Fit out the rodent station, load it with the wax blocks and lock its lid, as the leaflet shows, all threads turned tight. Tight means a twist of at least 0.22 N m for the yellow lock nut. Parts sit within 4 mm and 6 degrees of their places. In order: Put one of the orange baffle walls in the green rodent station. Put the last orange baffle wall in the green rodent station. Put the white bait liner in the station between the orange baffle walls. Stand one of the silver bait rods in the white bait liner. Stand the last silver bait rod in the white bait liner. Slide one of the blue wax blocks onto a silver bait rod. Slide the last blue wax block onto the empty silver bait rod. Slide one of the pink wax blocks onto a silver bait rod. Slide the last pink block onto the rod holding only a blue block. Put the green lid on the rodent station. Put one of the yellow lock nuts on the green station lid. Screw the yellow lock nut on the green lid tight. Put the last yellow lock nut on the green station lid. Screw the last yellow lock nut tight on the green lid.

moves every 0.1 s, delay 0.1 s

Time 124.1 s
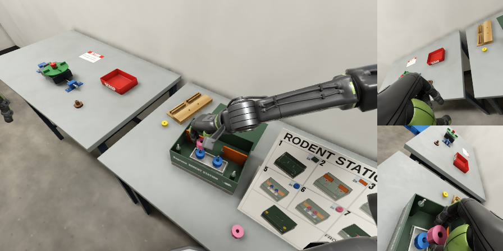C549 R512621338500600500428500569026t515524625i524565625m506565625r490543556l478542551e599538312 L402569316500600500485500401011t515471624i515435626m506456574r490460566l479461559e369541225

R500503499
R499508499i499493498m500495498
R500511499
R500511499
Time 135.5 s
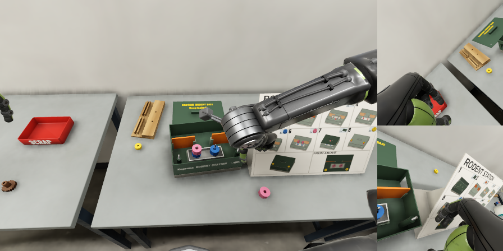C549 R548611322512599489568500574048t515515625i524579626m506578625r490540566l479540559e595531314 L402569316500600500485500401011t515471624i515435626m506456574r490460566l479461559e369541225

R526526474497527498500e508519499
R530531476498524499500e515523494
R533537480499514499500e518523491
R532540486e521526488
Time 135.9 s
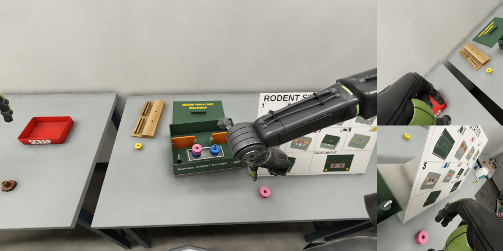C549 R559623311509598482590500544048t515515625i524579626m506578625r490540566l479540559e597540314 L402569316500600500485500401011t515471624i515435626m506456574r490460566l479461559e369541225

R523535492e517527488
R513525496500500500500e512523491
R505513499e505515495
R502504499500500500500e502505498
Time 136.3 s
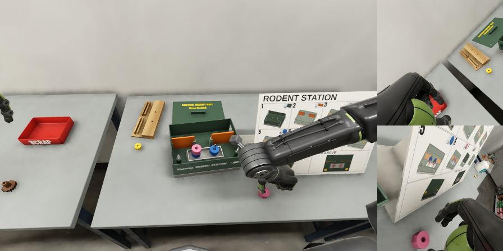C549 R567637309509598481591500543048t515515625i524579626m506578625r490540566l479540559e604550310 L401569316500600500485500401011t515471624i515435626m506456574r490460566l479461559e368541225

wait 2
R500499500
hold
R499502499
R496508498
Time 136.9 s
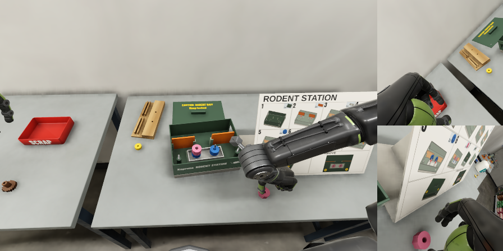C549 R567638309509598481590500543048t515515625i524579626m506578625r490540566l479540559e605552309 L402569316500600500485500401011t515471624i515435626m506456574r490460566l479461559e369541225

R495514498
R497520499e496519501
R500521499e499520498
R502517498
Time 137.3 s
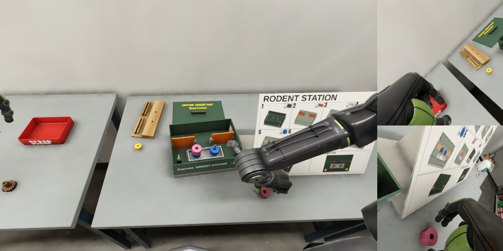C549 R565643308509598481590500543048t515515625i524579626m506578625r490540566l479540559e602557310 L402569316500600500485500401011t515471624i515435626m506456574r490460566l479461559e369541225

R501510499
hold
hold
hold
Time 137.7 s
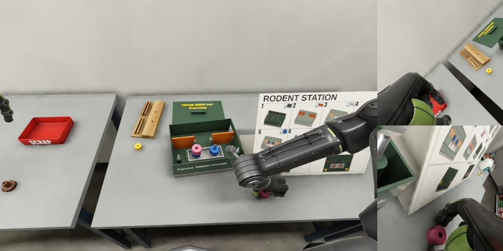C549 R565648308509598481590500543048t515515625i524579626m506578625r490540566l479540559e601560310 L402569316500600500485500401011t515471624i515435626m506456574r490460566l479461559e369541225

hold
Rt500505500i500494500m500495500
hold
Rt500505500i500494500m500495500
Rt500505500i500493500m500495500
Rt500504500i500493500m500495500
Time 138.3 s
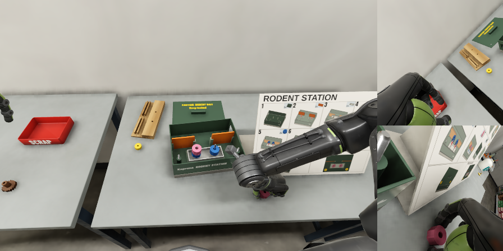C549 R565648308509598481590500543039t515520625i524574626m506574625r490540566l479540559e601560310 L402569316500600500485500401011t515471624i515435626m506456574r490460566l479461559e369541225

Rt500505500i500493500m500495500
Rt500505500i500493500m500495500
Rt500506500i500492500m500495500
Rt500502499i500496499m500499500
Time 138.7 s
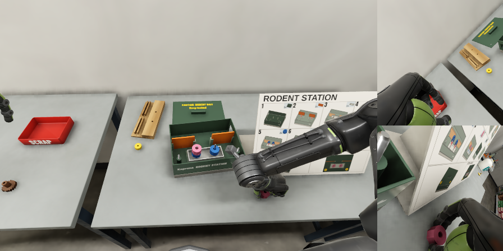C549 R565648308509598481590500543029t515524625i524568626m506568626r490540566l479540559e601560310 L402569316500600500485500401011t515471624i515435626m506456574r490460566l479461559e369541225

Rt501508498i499495498m500498499r500500499
Rt501514497i499493498m500496498r500500497l500500498
Rt502517495i498491497m500494497l501500497
Rt502516496r500500497
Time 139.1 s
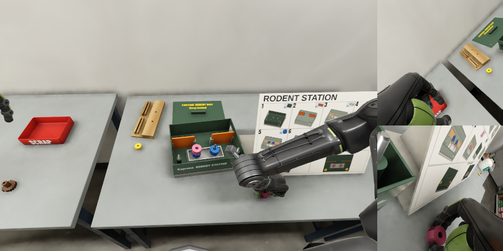C549 R565648308509598481590500543027t515524625i524566626m506566625r490540565l478540559e601560310 L402569316500600500485500401011t515471624i515435626m506456574r490460566l479461559e369541225

Rt502516496i498490497m500493498r500500497l501501498
R501499499r500500497l500500498
R501496499r500500497l500500498
R501491499
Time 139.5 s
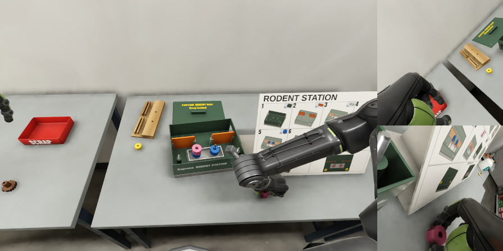C549 R565648308509598481590500543026t515525624i524566626m507566625r490540561l479540555e601560310 L402569316500600500485500401011t515471624i515435626m506456574r490460566l479461559e369541225

R500483500r500501497l500501498
R499474501500499500500
R495461506500497500500
R490452511500495500500r499501499l500501498e502473502
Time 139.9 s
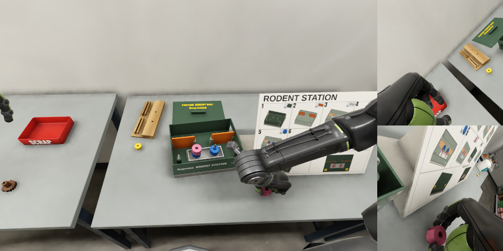C549 R565641308509598481590500543026t515525624i524566626m507566625r491541558l479541553e603557309 L402569316500600500485500401011t515471624i515435626m506456574r490460566l479461559e368541225

R482452521500494500500
R475457529500493500500
R469463532499493500500r500501499e473471517
R464468533500493500500e466468519
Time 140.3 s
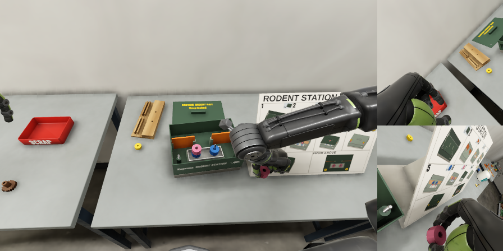C549 R558622317510598482586500551026t515525624i524566626m507566625r490541557l478542551e601546312 L401569316500600500485500401011t515471624i515435626m506456574r490460566l479461559e368541225

R460478533500493500500e459470519
R456489532500494500500e454481519
R456502530500495500500e453495518
R459514527501496501500
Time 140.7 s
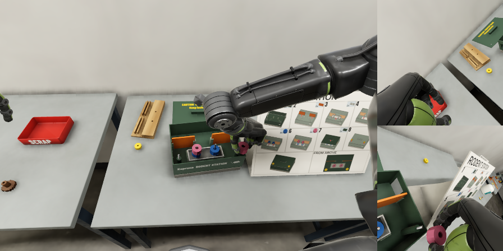C549 R541613332513598483581500559026t515525624i524566626m507566625r490542556l478542551e584535320 L402569316500600500485500401011t515471624i515435626m506456574r490460566l479461559e369541225

R470519520501497501500
R482517511
R493509504
hold
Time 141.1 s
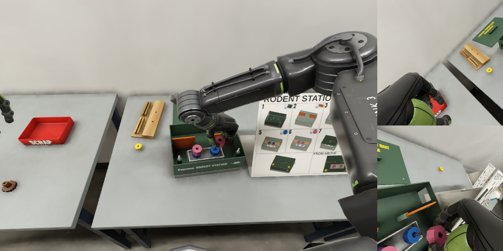C549 R527620340513598483578500562026t515525624i524566626m507566625r490542556l478542551e570539324 L402570316500600500485500401011t515471624i515435626m506456574r490460566l479461559e369541225

R502500499
hold
hold
hold
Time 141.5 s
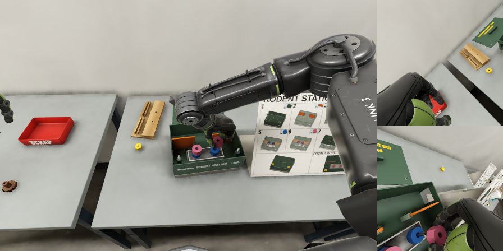C549 R526621341513598484578500562026t515525624i524566626m507566625r490542556l478542551e569540325 L402569316500600500485500401011t515471624i515435626m506456574r490460566l479461559e369541225

R500504502
R498509505
R499512504
R500511501
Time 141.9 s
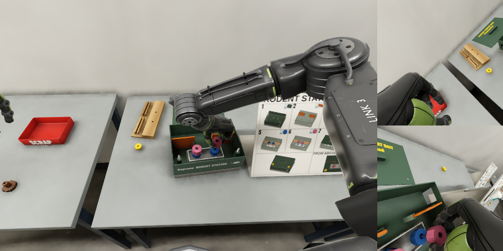C549 R526624342513598483578500562026t515525624i524566626m507566625r490542556l478542551e568541325 L402569316500600500485500401011t515471624i515435626m506456574r490460566l479461559e369541225

R501506499
R501501499
hold
hold
R501505499
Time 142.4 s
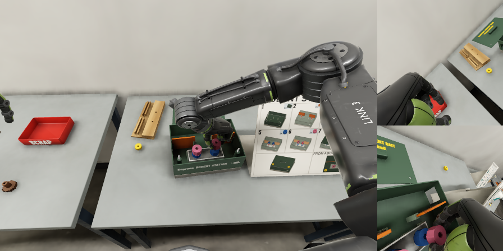C549 R526626342513598484578500562026t515525624i524566626m507566625r490542556l478542551e568543325 L402569316500600500485500401011t515471624i515435626m506456574r490460566l479461559e369541225

R501511499
R501514499
R501512499
R501506499
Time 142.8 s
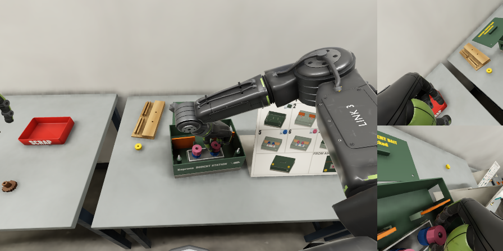C549 R526631342513598483578500562026t515525624i524566626m507566625r490542556l478542551e567546325 L402569316500600500485500401011t515471624i515435626m506456574r490460566l479461559e369541225

hold
hold
Rt501512497i499493498m499495498r500501500
Rt500504499i500498499m500498499
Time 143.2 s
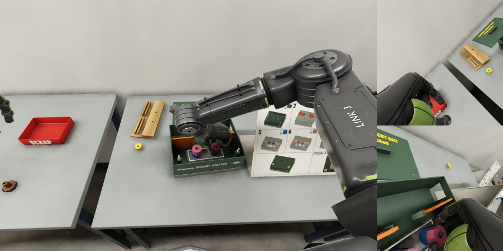C549 R526632342513598483578500562026t515525624i524566626m507566625r490542556l478542551e566547325 L402569316500600500485500401011t515471624i515435626m506456574r490460566l479461559e369541225

Rt500499500i500501500m500501500r500499500
Rt500497500i500503500m501503500r500499500
Rt500495500i500505500m500505500
Rt500494500i500508500m500508500r500500503l500498504
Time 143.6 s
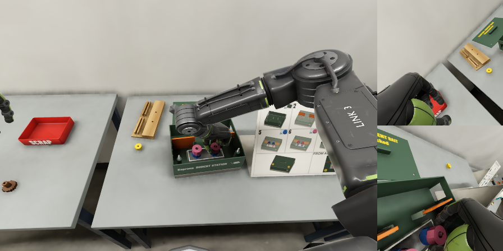C549 R526632342513598483578501562031t515523624i524569626m507568625r490542556l478542551e566547325 L402569316500600500485500401011t515471624i515435626m506456574r490460566l479461559e369541225

Rt500497500i500505500m500506500r500499504l500499503
Rm500503500r500499507l501498506
Rt500501500
Rr500500504l500500503
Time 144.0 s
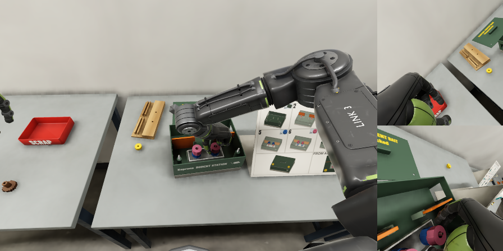C549 R526632342513598483578500562041t515519624i524574626m507575625r490540562l479539556e567547325 L402569316500600500485500401011t515471624i515435626m506456574r490460566l479461559e369541225

Rl500500502
Rr500500502l500500502
hold
R501497500
R501494500
R501489499
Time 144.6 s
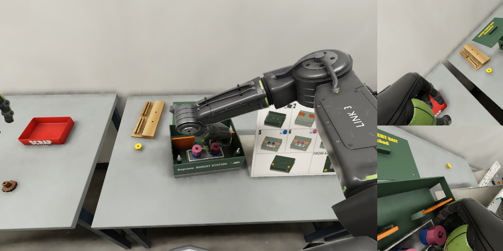C549 R526632342513598483578500562040t515519624i524574626m507575625r490541566l479539559e567547325 L402569316500600500485500401011t515471624i515435626m506456574r490460566l479461559e369541225

R501485498e500488500
R501479499e502485499 Le500501501
R500474501
R500474506500497501500
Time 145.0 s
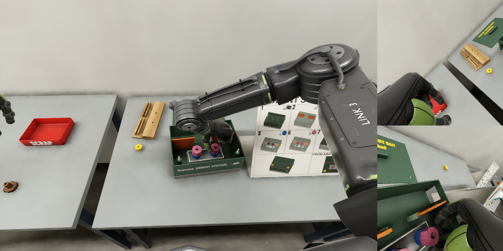C549 R525626342512598484578500562040t515519624i524574626m507575625r490541566l479539559e567543325 L402570316500600500485500401011t515471624i515435626m506456574r490460566l479461559e369541225

R497472517501493502500
R495477530502488502500
R493481542503485502500
R492486548503482503500e499492499
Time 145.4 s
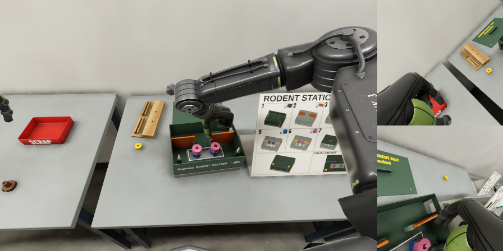C549 R524615350512598486572501570040t515519624i524574626m507575625r490541566l479539559e570536324 L402569316500600500485500401011t515471624i515435626m506456574r490460566l479461559e369541225

R492492550503480503500e498496500
R493500550503479504500e499504501
R494507549503478504500e501509501
R495514548503478505500e500515502
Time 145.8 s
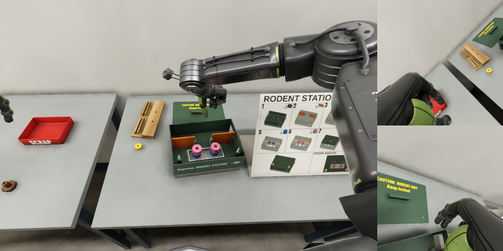C549 R520612371510599493549501587040t515519624i524574626m507575625r490541566l479539559e569535324 L402569316500600500485500401011t515471624i515435626m506456574r490460566l479461559e369541225

R495519547503478505500e497520503
R495525544502479505500e492525504
R495529541502480504500
R496535534502482504500
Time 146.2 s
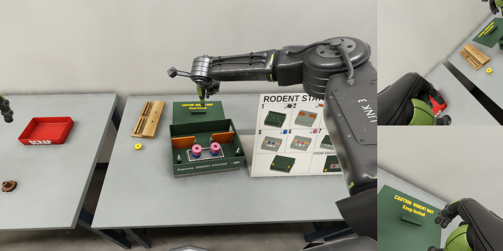C549 R516620392505600497520502598040t515519624i524574626m507575625r490541566l479539559e568543325 L402569316500600500485500401011t515471624i515435626m506456574r490460566l479461559e369541225

R497537526502485504500
R499532515501490503500
R500524505501495502500
R501513500
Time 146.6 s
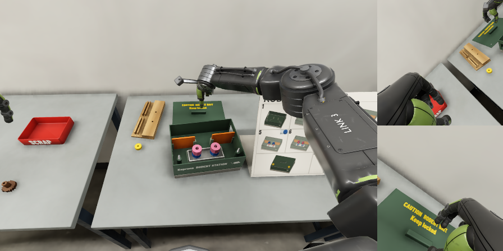C549 R515634403501600499498501600040t515519624i524574626m507575625r490541566l479539559e563555325 L402569316500600500485500401011t515471624i515435626m506456574r490460566l479461559e369541224

hold
hold
hold
hold
hold
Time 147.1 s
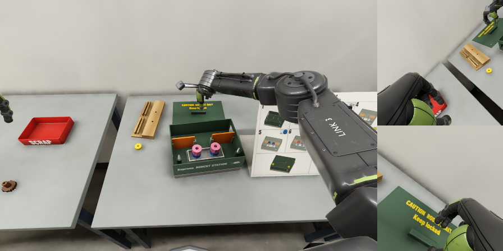C549 R515638404500600500497500600040t515519624i524574626m507575625r490541566l479539559e562558325 L402569316500600500485500401011t515471624i515435626m506456574r490460566l479461559e369541224

R501500498
hold
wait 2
R498504498500499500500t500502500i500498500m500499500
R495511497t501507499i499496499m500497499r500500499l500500499
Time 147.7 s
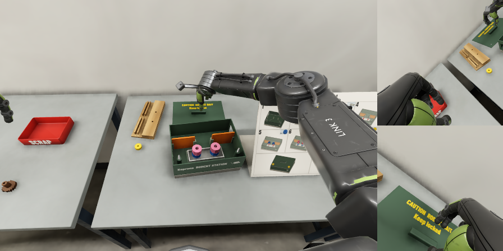C549 R515638404500600500497500600040t515519624i524574626m507575625r490541566l479539559e562558325 L402569316500600500485500401011t515471624i515435626m506456574r490460566l479461559e369541225

R495519497500499500500t500502500i500498500m500499500r500499500l501500500
R498522499t501507499i500496499m500497499r500500499l500500499
R500520499t499500500i501500500m499500500r500500501l500500501e488514497
R501514499t500506499i500497500m500497500r500500499l500500499e491509497
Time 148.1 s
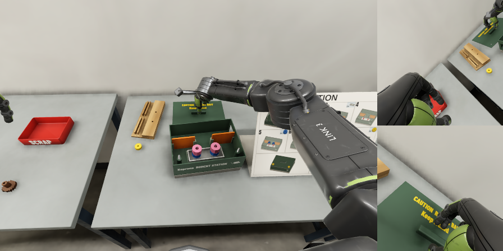C549 R513646403500600499495501600033t515524624i524571625m507573625r490540565l479539559e558563324 L402569316500600500485500401011t515471624i515435626m506456574r490460566l479461559e369541225

R502506499t500499500i499500500m500500501r500500501l500500501e494504499
Rt501505499i499497499m500497499r500500499l500500499
Rt500496501i500501500m500499500r500500501l500500501
hold
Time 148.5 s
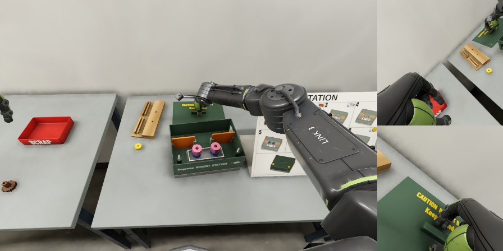C549 R513649403500600500495500600028t515527623i523569625m506571625r490540566l478539559e556565324 L402569316500600500485500401011t515471624i515435626m506456574r490460566l479461559e369541225

hold
hold
Rt500504500i500496500m500496500
hold
Ri500496500m500496500
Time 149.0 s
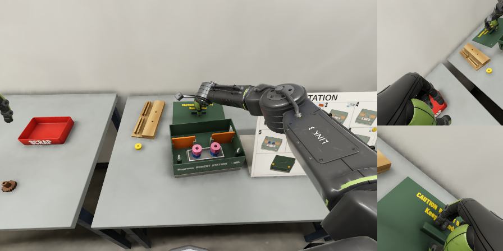C549 R513649403500600500495500600027t515526624i524568625m506568625r490540566l478539560e556565324 L402569316500600500485500401011t515471624i515435626m506456574r490460566l479461559e369541225

Rt500504500i500496500m500496500
Rt500504500i500496500m500496500
Ri500496500m500496500
Rt500504500i500496500m500496500
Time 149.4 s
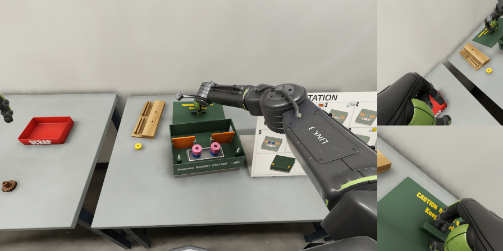C549 R513649403500600500495500600018t515530624i524563625m506563625r490540566l478539560e556565324 L402569316500600500485500401011t515471624i515435626m506456574r490460566l479461559e369541225

Rt500504500i500496500m500496500
Rt500504500i500496500m500495500
Rt500505500i500501500m500501500
Rt500504498i500499499m500499499
Rt501510496i499496498m500496497r500500498l501500498
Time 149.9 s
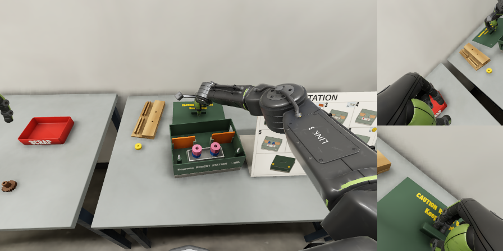C549 R513649403500600500495500600012t515533625i524560626m506560626r490540566l478539560e556565324 L402569316500600500485500401011t515471624i515435626m506456574r490460566l479461559e369541225

Rt501515494i498491497m499491496r500500497
Rt501515495l501500497
Rr500500497
Rr500500497l501500497
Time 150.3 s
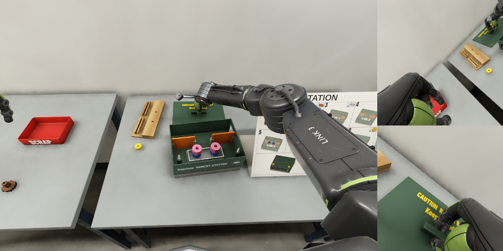C549 R513649403500600500495500600009t515535624i523559625m506559625r490540563l479539557e556565324 L402569316500600500485500401011t515471624i515435626m506456574r490460566l479461559e369541225

R501497499r500500497
R501493499r500500497l500500498
R500486499r500500497l500500498
R500479499
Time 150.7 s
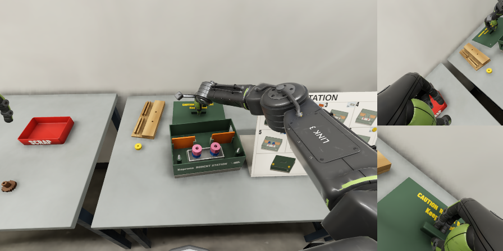C549 R513648403500600500495500600009t515535624i523559625m506559625r491540560l479539554e556565324 L402569316500600500485500401011t515471624i515435626m506456574r490460566l479461559e369541224

R500469500500499500500r499501498l500501498
R498458500
R494450500500498500500
R491448498500497501500r500501499l500501499e505470503
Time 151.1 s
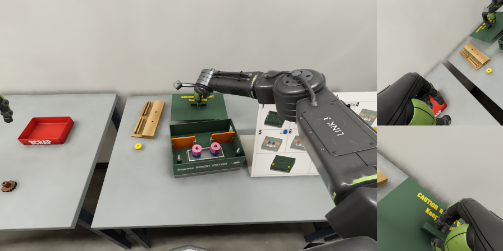C549 R512634403500600500494500600009t515535624i523559625m506559625r490541558l479540552e561557325 L402569316500600500485500401011t515471624i515435626m506456574r490460566l479461559e369541224

R490452492
R491461484500498500500
R493471473500497500500r500501499l500501499
R497480461499497500500
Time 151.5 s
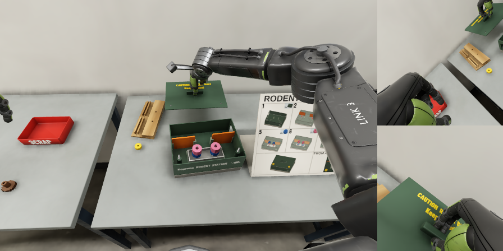C549 R507616399500600500491500600009t515535624i523559625m506559625r490541557l478541551e565545325 L402569316500600500485500401011t515471624i515435626m506456574r490460566l479461559e369541224

R502488452499497500500
R507495448500497500500e528485492
R512499447
R517501448499498500500
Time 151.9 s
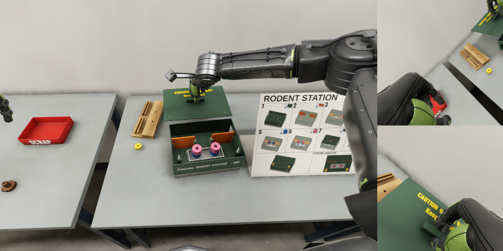C549 R508611379500600501486499599009t515535624i523559625m506559625r490542556l478542551e577537323 L402569316500600500485500401011t515471624i515435626m506456574r490460566l479461559e369541225

R522503452
R525504457e532500486
R524505465e526499487
R518506476
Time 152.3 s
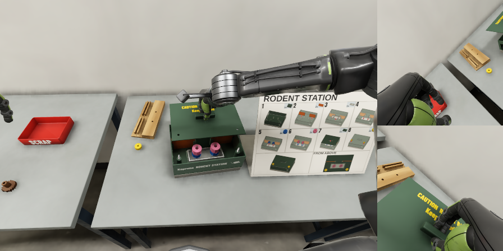C549 R517612360500600500485500599009t515535624i523559625m506559625r490542556l478542551e590536317 L402569316500600500485500401011t515471624i515435626m506456574r490460566l479461559e369541225

R511505487
R505503494
hold
hold
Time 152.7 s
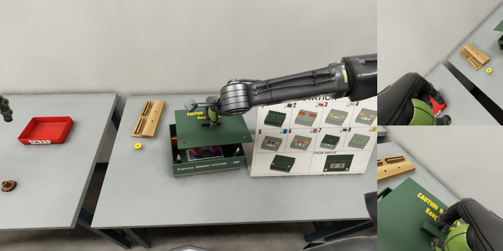C549 R521614355500600500485500599009t515535624i523559625m506559625r490542556l478542551e596536314 L402569316500600500485500401011t515471624i515435626m506456574r490460566l479461559e369541225

hold
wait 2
R501498500
hold
hold
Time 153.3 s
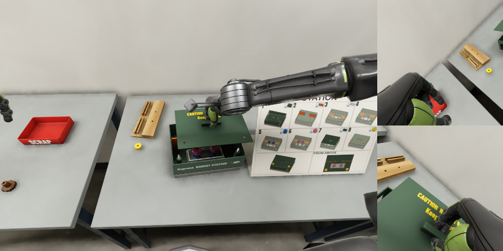C549 R521614355500600499485501599009t515535624i523559625m506559625r490542556l478542551e596536314 L402569316500600500485500401011t515471624i515435626m506456574r490460566l479461559e369541225

hold
R498499494
R494500488501499500500t500514495r500501500
R491502482502498500500
R490502481
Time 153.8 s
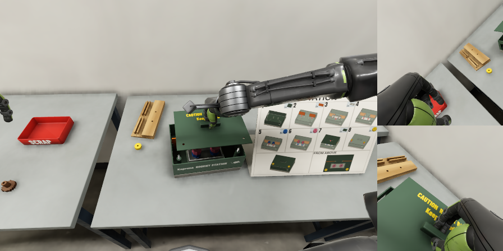C549 R520614353500600500484500599009t515535624i523559625m506559625r490542556l478542551e595537315 L402569316500600500485500401011t515471624i515435626m506456574r490460566l479461559e369541225

R492503485501499499500
R495504491
R498503495500500499500
hold
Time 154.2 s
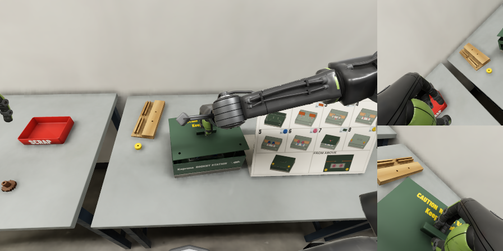C549 R516616347501600502482499598009t515535624i523559625m506559625r490543556l478542551e592538317 L402569316500600500485500401011t515471624i515435626m506456574r490460566l479461559e369541225

hold
hold
hold
R501500500500501500500
R501501500
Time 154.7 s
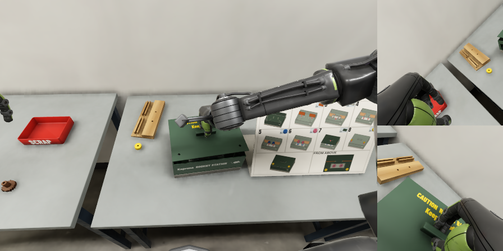C549 R516616347502600501483499599009t515535624i523559625m506559625r490543556l478542551e592538317 L402569316500600500485500401011t515471624i515435626m506456574r490460566l479461559e369541225

R501502499500501500500
R501502499
R501503499
R501503499
